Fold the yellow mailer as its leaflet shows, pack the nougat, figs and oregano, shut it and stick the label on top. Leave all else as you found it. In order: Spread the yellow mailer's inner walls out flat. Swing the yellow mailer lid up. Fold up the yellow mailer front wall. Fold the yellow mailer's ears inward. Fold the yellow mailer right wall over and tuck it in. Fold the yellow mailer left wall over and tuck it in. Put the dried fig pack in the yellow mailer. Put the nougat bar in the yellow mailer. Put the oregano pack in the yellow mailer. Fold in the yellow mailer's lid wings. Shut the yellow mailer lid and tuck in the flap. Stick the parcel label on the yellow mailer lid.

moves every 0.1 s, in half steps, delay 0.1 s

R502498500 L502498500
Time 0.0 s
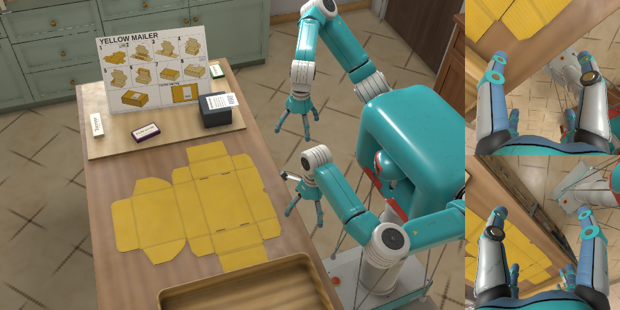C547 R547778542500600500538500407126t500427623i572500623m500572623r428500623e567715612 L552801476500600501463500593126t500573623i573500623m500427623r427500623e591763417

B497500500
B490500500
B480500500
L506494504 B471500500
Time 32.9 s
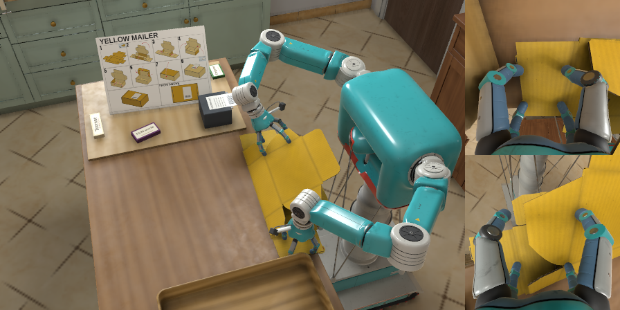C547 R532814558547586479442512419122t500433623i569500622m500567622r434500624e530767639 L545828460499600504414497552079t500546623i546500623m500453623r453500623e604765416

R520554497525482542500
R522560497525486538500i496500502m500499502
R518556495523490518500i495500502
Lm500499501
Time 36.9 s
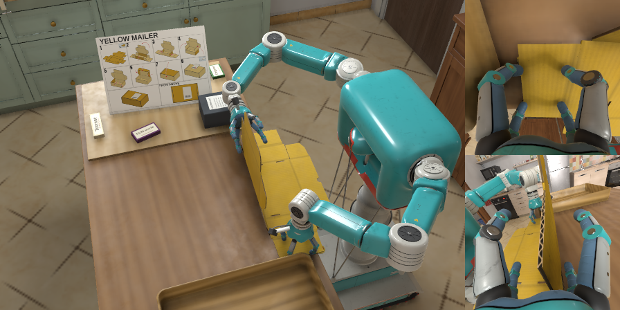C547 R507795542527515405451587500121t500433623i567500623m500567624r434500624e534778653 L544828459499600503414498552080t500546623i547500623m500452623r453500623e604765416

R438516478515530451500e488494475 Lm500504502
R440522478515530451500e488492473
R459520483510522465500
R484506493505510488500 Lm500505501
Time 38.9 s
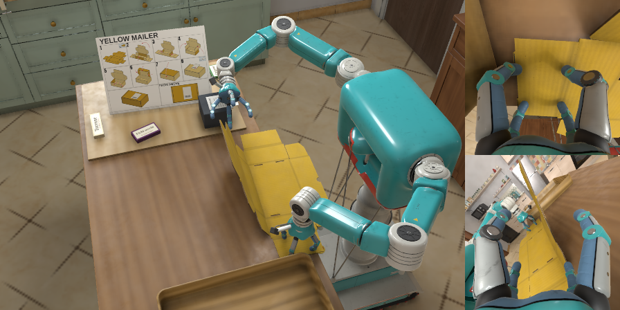C547 R492789565510519402490598518121t500433623i567500623m500567624r434500624e543768664 L545828461499600503411498546077t500546623i548500623m500456623r453500623e603764417

L504460504i494500501
L502434502i499500500m500498500
L502428502i502500500m500497500
L502448500i503500500
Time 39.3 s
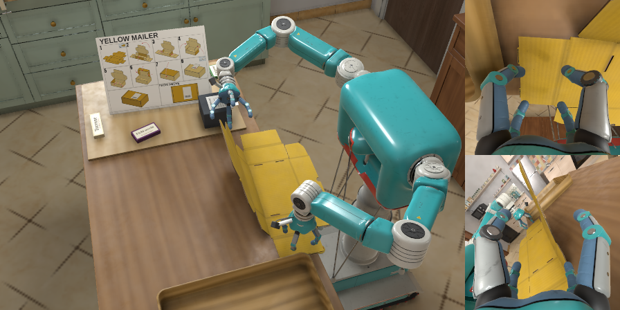C547 R492789565510519402490598518121t500433623i567500623m500567624r434500624e543768663 L545817462499600504411497546078t500546623i544500623m500455624r453500623e605760417

hold
hold
Li501500500
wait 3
L502496502
hold
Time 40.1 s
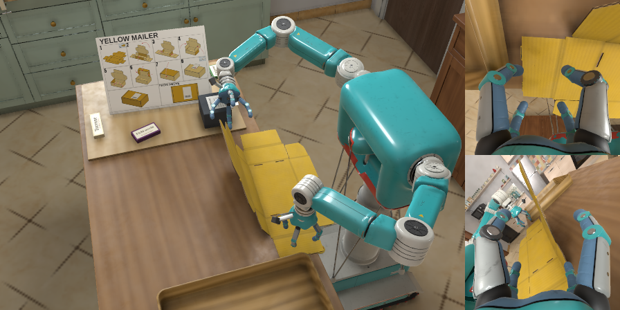C547 R492789565510519402490598518121t500433623i567500623m500567624r434500624e543768663 L545814462499600505411497546079t500546623i546500623m500454624r453500623e605759417

hold
hold
B494500500
B481500500
B466500500
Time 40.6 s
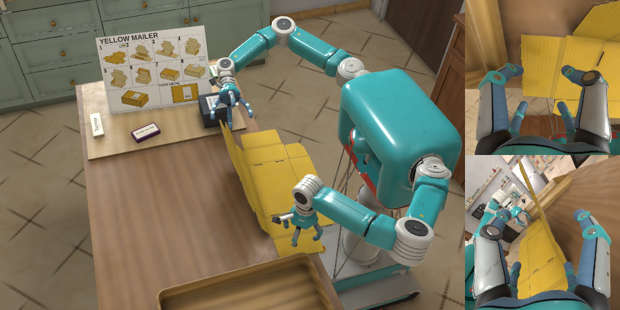C547 R495790566510519402491598518121t500433623i567500623m500567624r434500624e547768665 L548815463500600505411498546079t500546623i546500623m500454624r453500623e609759418

B456500499
B452500499
B454500499
B463500499
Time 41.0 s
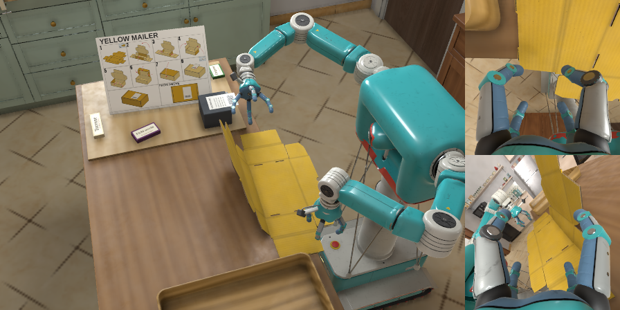C547 R515789572510519402490598518121t500433623i567500623m500567624r434500624e566768670 L569814469499600505411497546079t500546623i546500623m500454624r453500623e628759424

B477500499
hold
hold
hold
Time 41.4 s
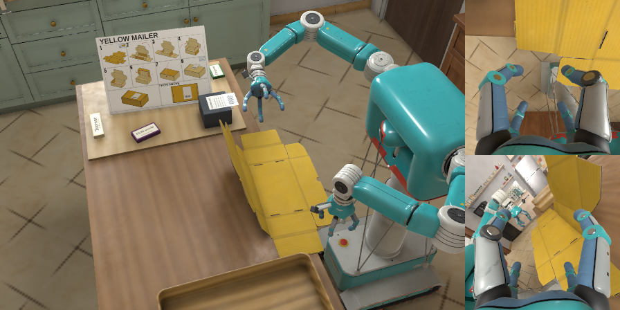C547 R520789574510519402490598518121t500433623i567500623m500567624r434500624e572768672 L574815470499600505411497546079t500546623i546500623m500454624r453500623e633759425

hold
hold
hold
hold
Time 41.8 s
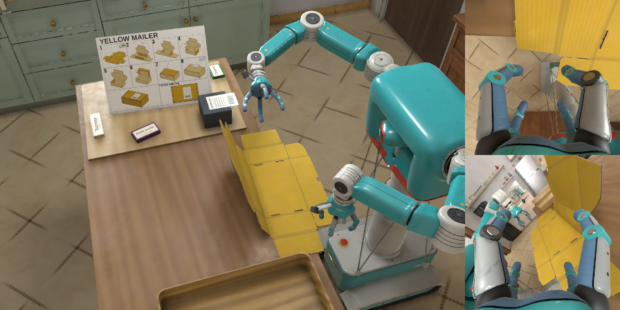C547 R521789574510519402490598518121t500433623i567500623m500567624r434500624e572768672 L574814471499600505411497546079t500546623i546500623m500454624r453500623e633759426

hold
R507504487522502505500t500503500i497500500m500498500r502500500 L493490514497534514500t500497500i497500500m500503500r504500500
R512510475545502509500t500512500i489500500m500489500r511500500 L484486527496568528500t500488500i488500500m500511500r512500500
R514510471551504513500i489500500 L482484531492578533500t500488500m500512500r512500500
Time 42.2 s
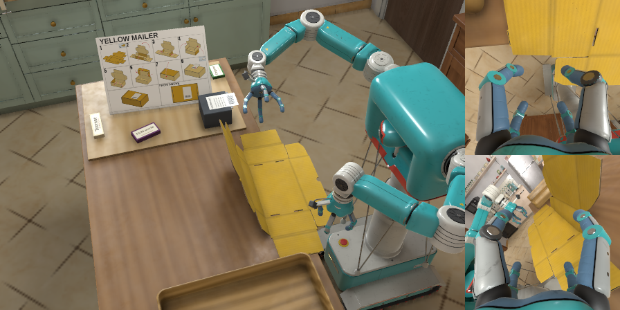C547 R522791571509535407487593534113t500437624i563500624m500563624r437500624e571763670 L571813474490599504426489567072t500542623i543500623m500457624r457500623e634759425

R512512471551504513500t500509499i489500499m500490499r510500499 L482484531486578535500t500488500i488500500m500512500r512500500
R512512473551504513500t500505500i489500500m500489500r511500500e495432452 L480484533482578533500t500496499i495500499m500505498r505500499
R512512471551504513500t500504500i488500500m500489500r511500500e496428442 L480484531478576534500t500486495i480500494m500520493r520500494
R514510469551504513500t500505500i489500500m500488500r511500500e497428432 L482484529474574534500t500496500i495500500m500505500r504500500
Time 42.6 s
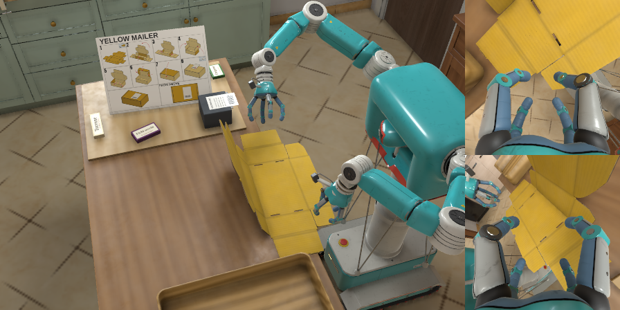C547 R524794566502565424481575563092t500447623i551500623m500551623r449500623e571753663 L567810480470595504473487595051t500532623i533500623m500468623r468500622e634760425

R514512471551504511500t500506500i495500500m500495500r505500500e499432422 L482482531470572534500t500489497i485500496m500515496r514500496
R512512471551504511500t500508500i496500500m500495500r504500500 L482484531464570532500t500503503i505500503m500495503r495500503e494490506
R510514467551500513500t500501500i499500500m500499500r501500500 L482484531460568533500t500504502i505500502
R499526448547476517500t500505500i485500498m500485498r515500498 L480484531458566533500
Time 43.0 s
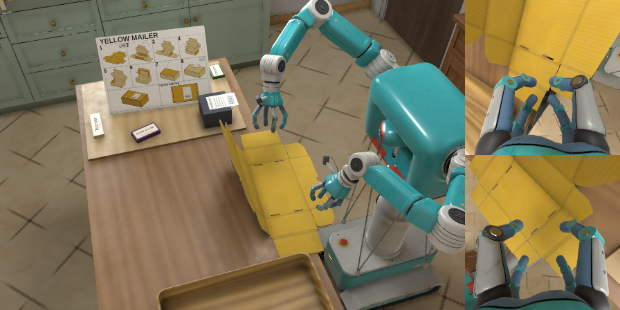C547 R526798560494589454477543587076t500454623i543500623m500543623r457500623e570738646 L562807487448586504528512595035t500525622i523500622m500477621r476500621e633759426

R485542425543448515500t500503500i499500500m500499500r502500500 L482488533456560533500
R478550415539436509500t500509499i490500498m500489498r511500498 L497496550466542528500
R478550415536432506500t500502500i506500501m500505501r495500501 L514506567478524524500
R483542425530440502500 L525512573489508519500
